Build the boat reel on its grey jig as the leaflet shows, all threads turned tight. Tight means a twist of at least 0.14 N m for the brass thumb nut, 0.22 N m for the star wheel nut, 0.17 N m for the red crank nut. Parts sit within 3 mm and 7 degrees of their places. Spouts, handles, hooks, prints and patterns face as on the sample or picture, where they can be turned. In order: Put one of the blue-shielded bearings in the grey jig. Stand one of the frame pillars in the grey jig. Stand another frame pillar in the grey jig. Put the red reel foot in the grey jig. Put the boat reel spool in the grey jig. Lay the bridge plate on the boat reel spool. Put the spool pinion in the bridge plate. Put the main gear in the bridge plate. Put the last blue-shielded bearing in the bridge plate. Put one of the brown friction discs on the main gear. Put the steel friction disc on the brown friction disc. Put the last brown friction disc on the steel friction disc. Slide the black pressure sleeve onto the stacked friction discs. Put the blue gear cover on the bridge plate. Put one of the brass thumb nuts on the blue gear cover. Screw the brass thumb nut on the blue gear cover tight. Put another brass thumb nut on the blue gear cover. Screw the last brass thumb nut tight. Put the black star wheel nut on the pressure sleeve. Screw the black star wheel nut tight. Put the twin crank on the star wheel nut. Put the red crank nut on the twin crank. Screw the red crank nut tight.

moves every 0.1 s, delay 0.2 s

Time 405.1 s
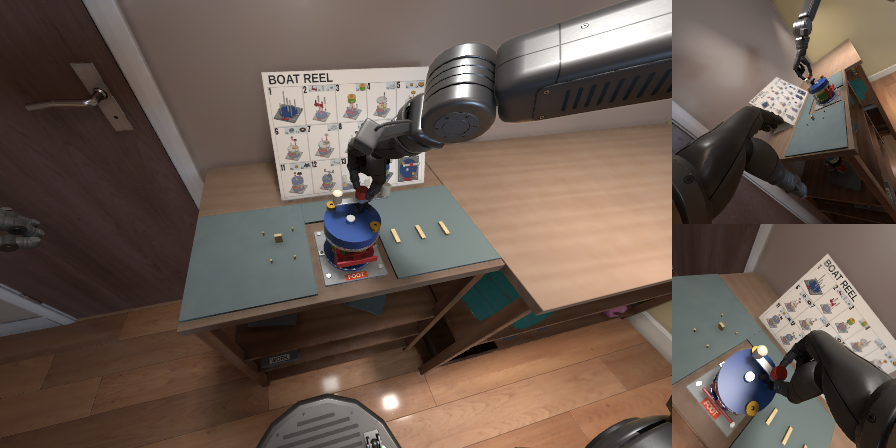C549 R514574332500600500456500590009t513530624i515564625m507545563r490543556l478541551e590493278 L397569284540587531431550447096t515512623i521394624m504394625r487393622l472396602e367549183 E487540

R498500499500560500500e464510532
R498500499501563500500e460518539
R498500499500563500500e454516535
R498500500500564499500
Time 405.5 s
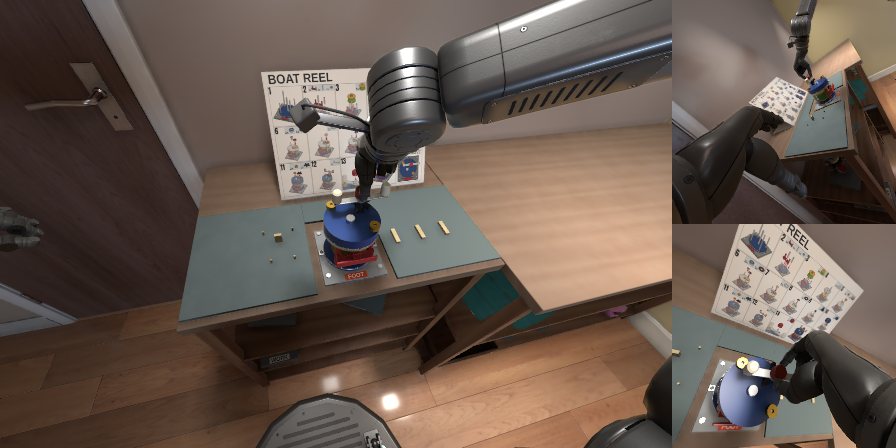C549 R514574332500600500528500596009t514530624i516564625m507545563r490543556l478541551e578496288 L397569284540587531431550447096t515512623i521394624m504394625r487393622l472396602e367549184 E487540

R498499500500563499500
R498500500500563499500
R499500501500556500500e462507509
R499499501500546500500
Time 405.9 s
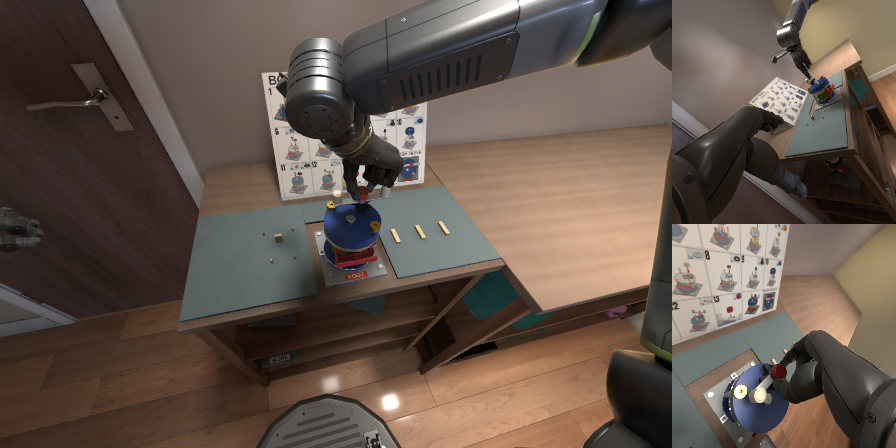C549 R514574332500600500590500543009t514531624i516564625m507545563r490543556l478541551e561499296 L397569284540586531431550447096t515512623i521394624m504394625r487393622l472396602e367549184 E487540

R500499501500530500500
hold
hold
hold
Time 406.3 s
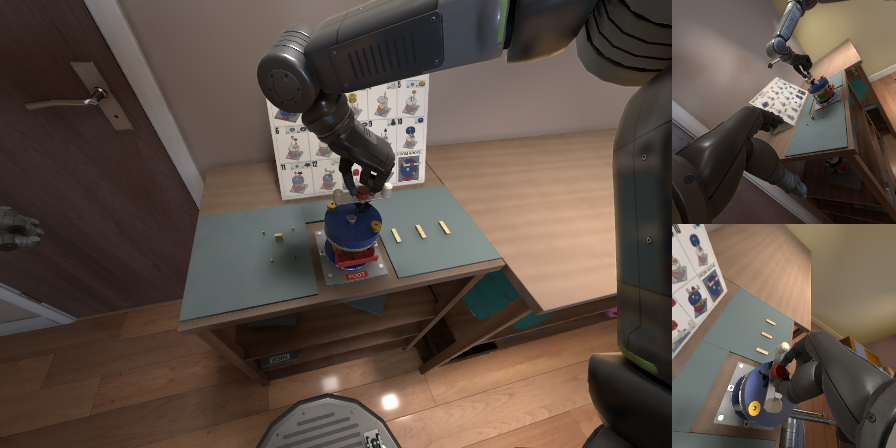C549 R514574331500600500600500500008t514531624i516564625m507545563r490543556l478541551e554501298 L397569284540586531431550447096t515512623i521394624m504394625r487393622l472396602e367549183 E487540

R501499500
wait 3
R501499500
Rt508517495
hold
hold
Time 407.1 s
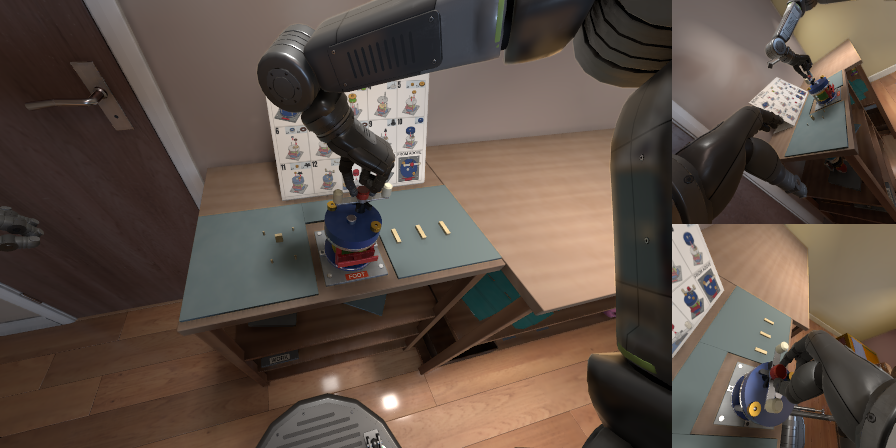C549 R514574331500600500600500500008t514531624i516564625m507545563r490543556l478541551e554501298 L397569284540586531431550447096t515512623i521394624m504394625r487393622l472396602e368549183 E487540

Rt506515495i501485495
Rt503507498i501493498
Rt499500500i501500500
Rt500499500i501501500
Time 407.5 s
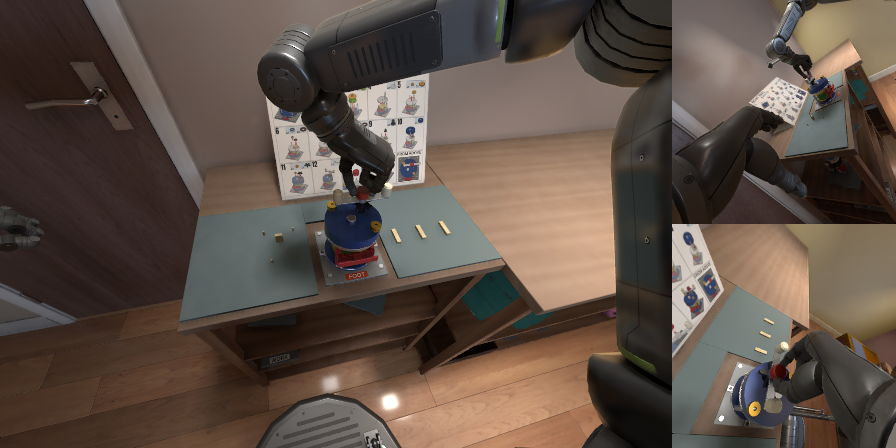C549 R514574331500600500600500500009t515530624i515564625m507545563r490543556l478541551e554501298 L398569284540586531431550447096t515512623i521394624m504394625r487393622l472396602e368549183 E487540

Rt500499500i500502500
Rt501498500i500502500
Rt501496500i500503500
hold
Rt501497500m500499503r500499502l500499501
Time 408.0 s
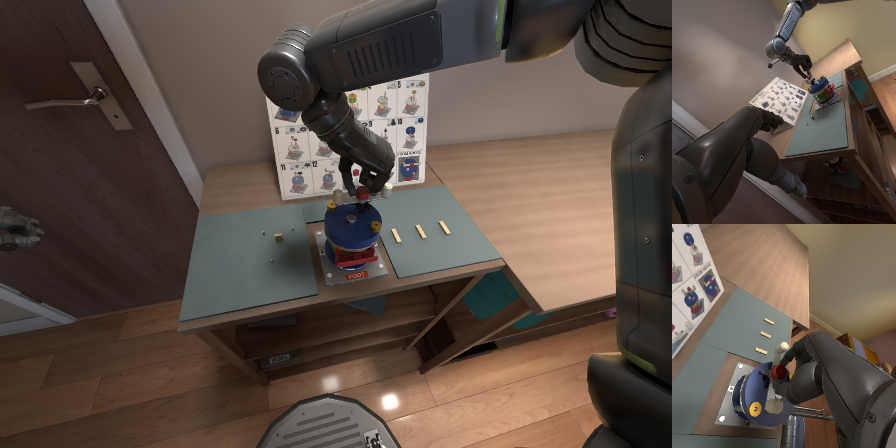C549 R514574331500600500600500500013t514528624i516567625m507545563r490543556l478541551e554501297 L398569284540586531431550447096t515512623i521394624m504394625r487393622l472396602e368549183 E487540

Rt500498500m500499507r500497504l500499503
Rt500498500i499501500m500498507r500498506l501497504
R501494499m500500506r500499504l501499505
R501486500m499500504
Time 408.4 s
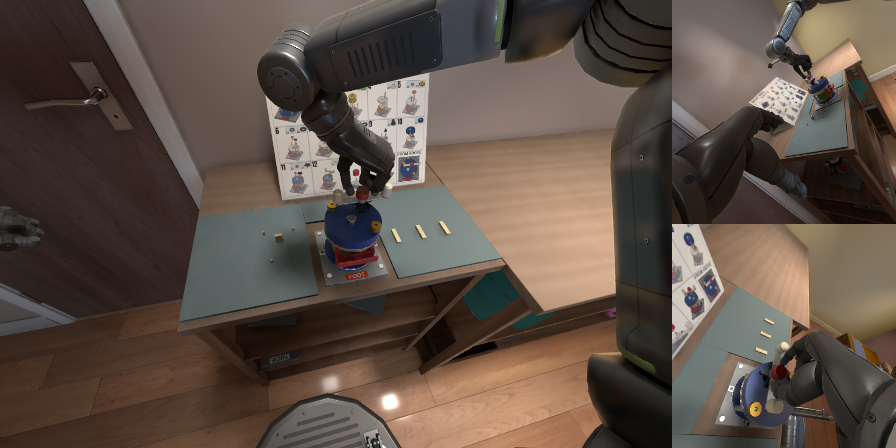C549 R514574331500600500600500500017t515524624i516569625m507544568r490541559l478540553e554501297 L397569284540586531431550447096t515512623i521394624m504394625r487393622l472396602e368549183 E487540

R501481500r500500502l501500503
R501482500m500500502r500500502l500500502
R501488500r500500502l500500502
Rr500500502
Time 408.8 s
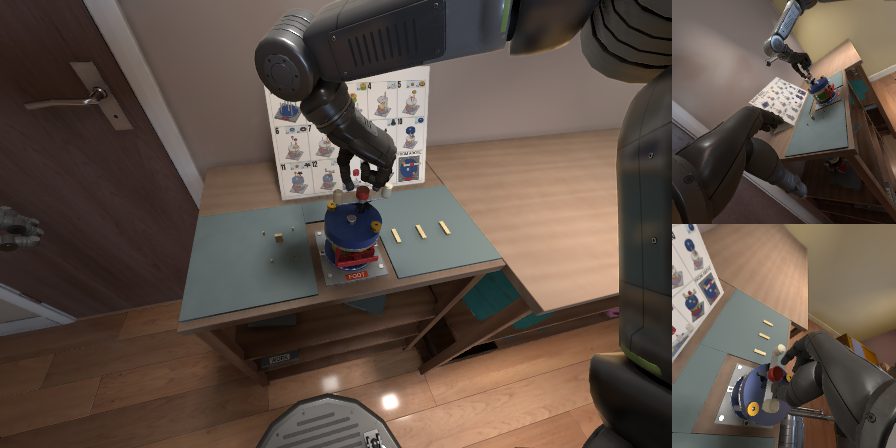C549 R514569332500600500600500500019t515523624i515570625m506543573r490540563l479539558e554499296 L397569284540586531431550447096t515512623i521394624m504394625r487393622l472396602e368549183 E487540

Rr500500502
hold
R501499499
Ri500501500
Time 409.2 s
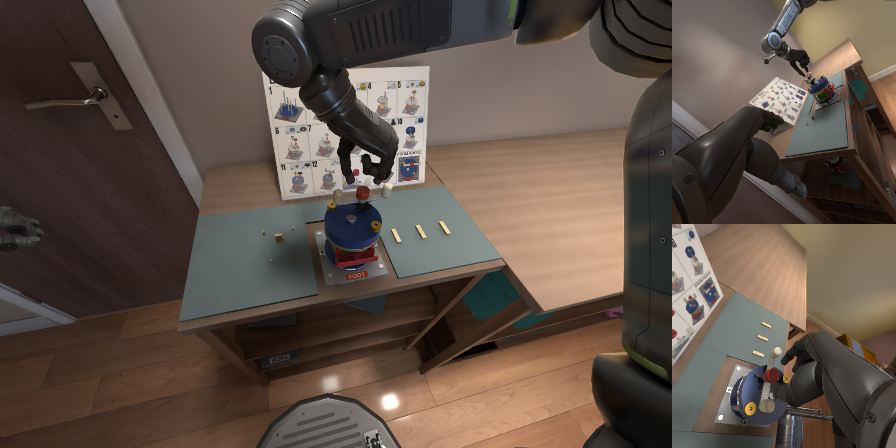C549 R514567332500600500600500500019t515523624i515571625m507543574r490540566l478539559e554499296 L397569284540586531432550447096t515512623i521394624m504394625r487393622l472396602e368549183 E487540

Rt500494502i499507502
Rt500483502i499519502
Rt500473500i500525500
Rt501472497i501526496
hold
Ri501508498
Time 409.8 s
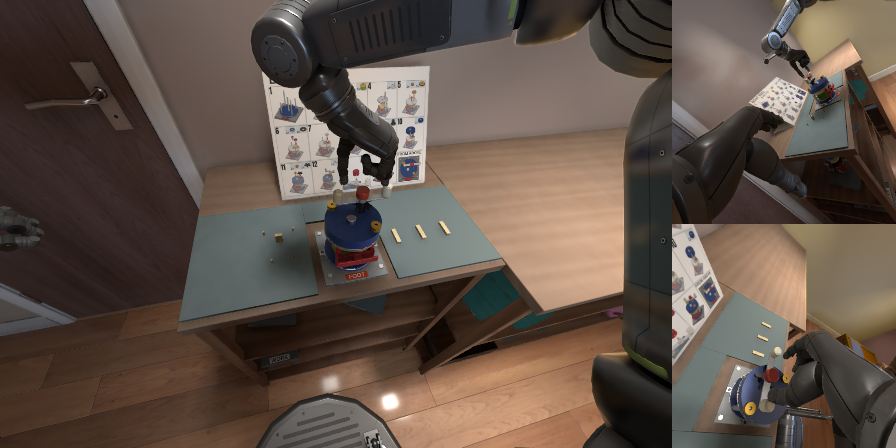C549 R514567332500600500600500500052t514502626i514593627m507543574r490540566l478539559e554499296 L397569284540586531431550447096t515512623i521394624m504394625r487393622l472396602e368549183 E487540

hold
hold
hold
hold
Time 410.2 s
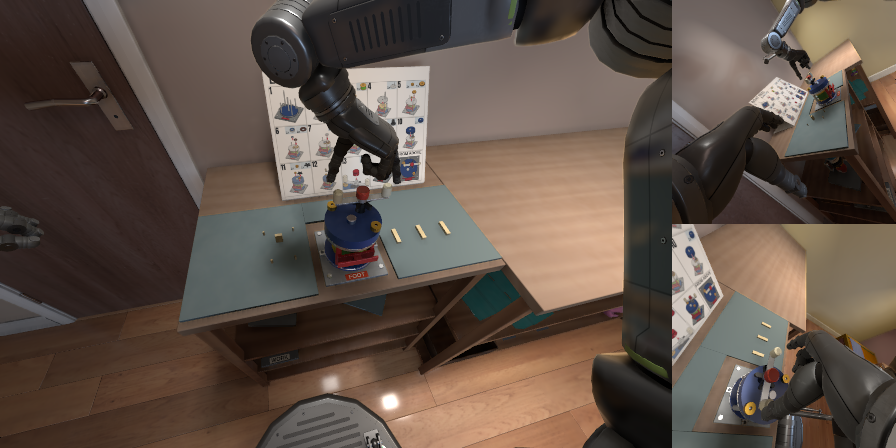C549 R514567332500600500600500500071t515488623i515605624m507543574r490540566l478539559e554499296 L397569284540586531431550447096t515512623i521394624m504394625r487393622l472396602e368549183 E487540

hold
R501499499500495500500t500510502i500491502
R502499498500488500500t500515502i500486502
R502499497500484500500t500515498i500485497
R502499497501481501500t500512493i500489493
R502499499501471501500t500511486i500490485e516494493
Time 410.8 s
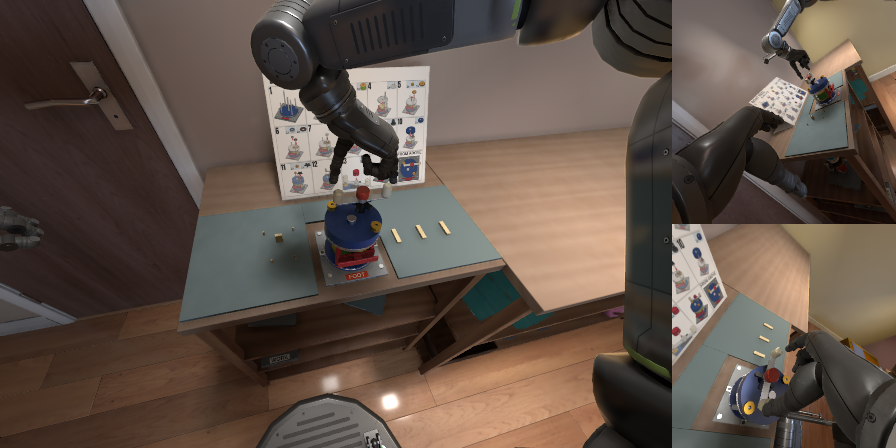C549 R514567331500600500599500513050t515502624i516591625m507543574r490540566l478539559e556498295 L398569284540586531432550447096t515512623i521394624m504394625r487393622l472396602e368549183 E487540

R502499500500458500500t500510485i500489485
R502499500500450500500t501511489i501490490
R502499500500448500500t500503497i500501501e542502493
R502499500500448500500t500505498i500498499m500500499r500500499
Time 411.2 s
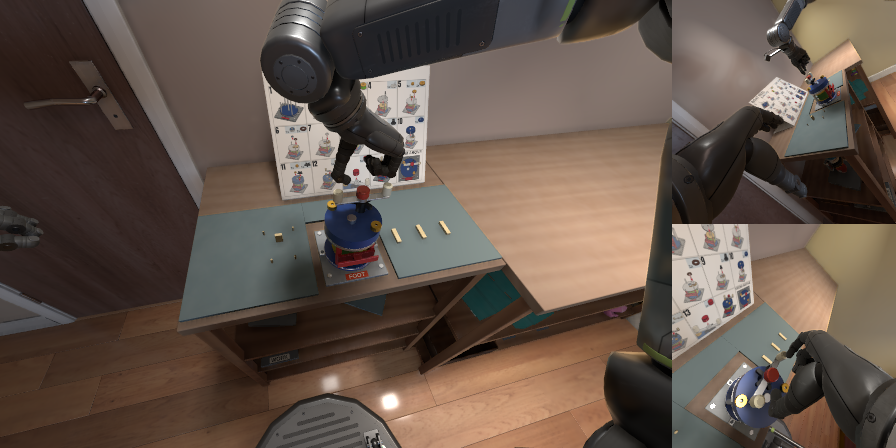C549 R514567331500600500586500551031t516515610i516577609m507543574r490540566l478539559e566497292 L398569284540586531432550447096t515512623i521394624m504394625r487393622l472396602e368549183 E487540

R502499500500448500500t500504499i500498499m500500501r500500501
R502499500500448500500i501498498r500500501e552518493
R502499500500448501500i501496500
R501499500500448501500i500496499m500500499r500500499e549527492
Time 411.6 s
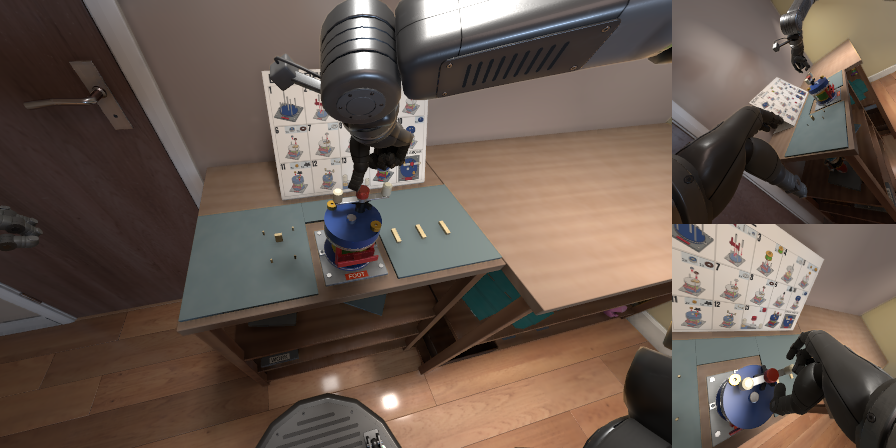C549 R514567332500600500533500594023t516521607i516575608m507543574r490540566l478539559e584501290 L397569284540586531432550447096t515512623i521394624m504394625r487393622l472396602e367549183 E487540

R501500501500448500500t500498500i500498500m499500500r500500499
R501500501501448500500t500499500i500498500
R501500501500449500500t501504499i501494498m500500498r500500498l501500499
R501499501500455501500t500501500i500498500m501500500r500500501l501500500e520526499
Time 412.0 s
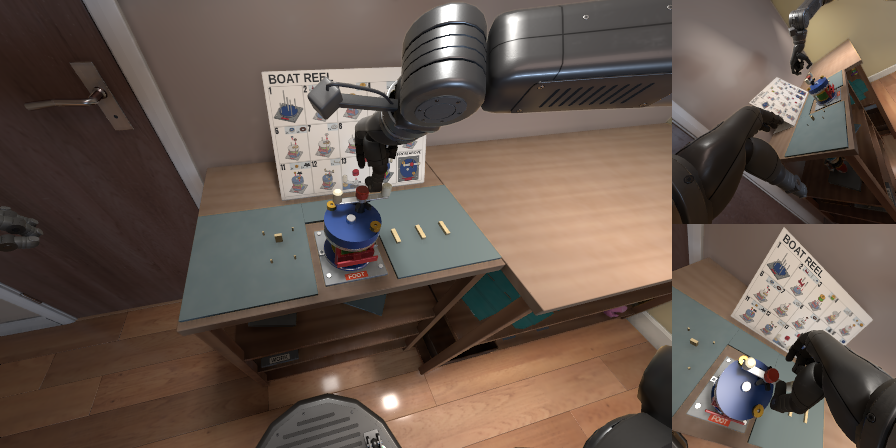C549 R514567332501600500466500594021t516521606i517572608m506543574r490540566l478539559e601513288 L397569284540586531431550447096t515512623i521394624m504394625r487393622l472396602e367549183 E487540

R501500501500463501500t501501500i500502500r500500501l500500501
R501507500500477501500m500500501l500500501
R501516500500490500500
R501521500
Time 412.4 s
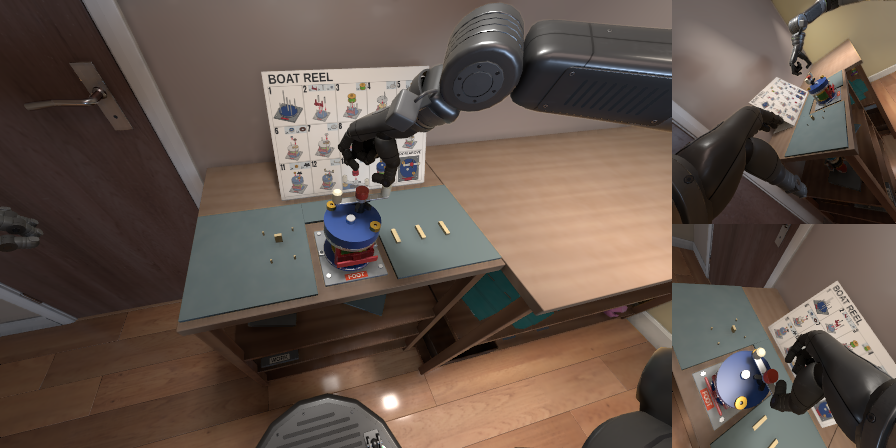C549 R514567332500600500421500561018t517523606i517570607m507543574r490540566l479539559e607522288 L397569284540586531432550447096t515512623i521394624m504394625r487393622l472396602e367549183 E487540

R501521499
R501517499
R501513499
R501508500
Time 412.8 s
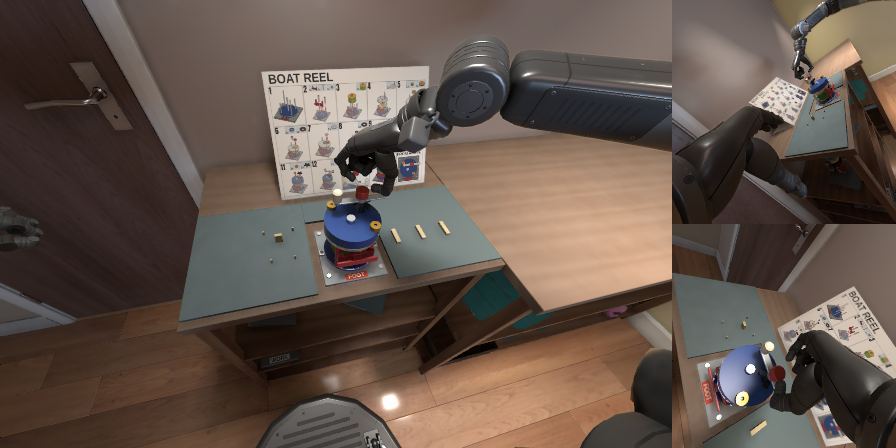C549 R514575332500600500418500558019t517523606i517571607m506543574r490540566l479539560e607525289 L397569284540586531431550447096t515512623i521394624m504394625r487393622l472396602e367549183 E487540

hold
hold
hold
Rt500503500i500498500
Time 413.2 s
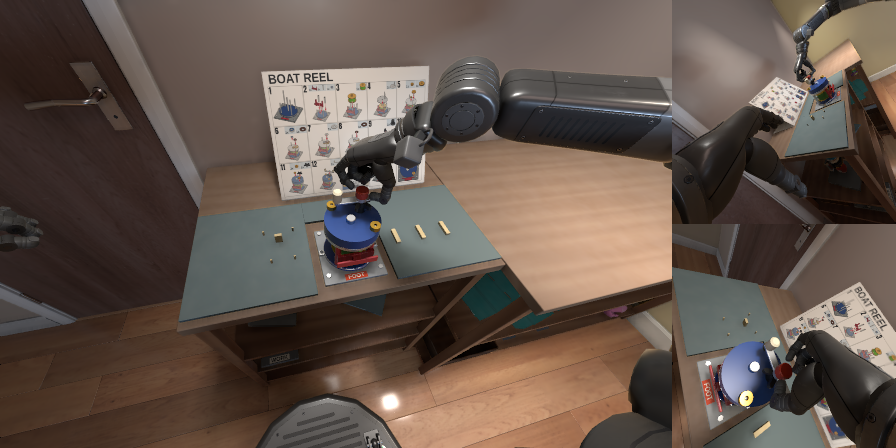C549 R514578332500600500418500558019t517523606i517571607m506543574r490540566l479539560e607525290 L397569284540586531431550447096t515512623i521394624m504394625r487393622l472396602e367549183 E487540

Rt500505500i500495500
hold
Ri500495500
Rt500499500i501495500
Rt500496500
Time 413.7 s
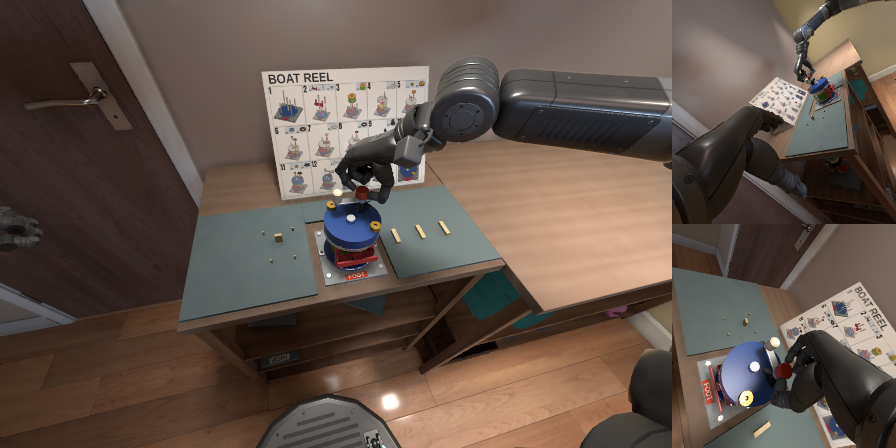C549 R514578332500600500418500558012t517527606i517566607m506543574r490540566l479539560e607525290 L397569284540586531431550447096t515512623i521394624m504394625r487393622l472396602e367549183 E487540

Rt500499500i500499500
Rt500509497i501492496m500500499r500500498l500500499
Rt502518493i503485491m500500497r500500497l500500497
Rt502522489i504480487m500500497l501500497
Ri504480488m500500497r500500497
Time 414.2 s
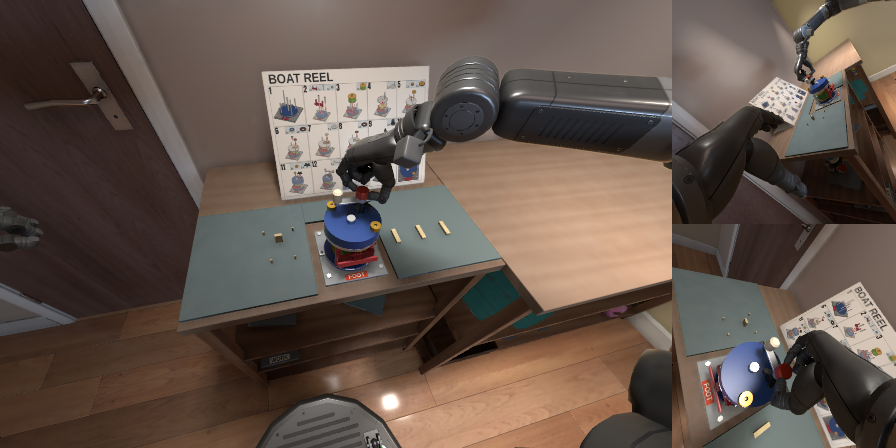C549 R514578332500600500419500558010t517528606i518563607m506543573r490540565l478539558e607525290 L397569284540586531431550447096t515512623i521394624m504394625r487393622l472396602e367549183 E487540

Rt503523489i504478487m500500497r500500497l501501498
Rm500500497l501500498
Rm500500497r500500497l500500498
Rt503523487m500500497l500500498
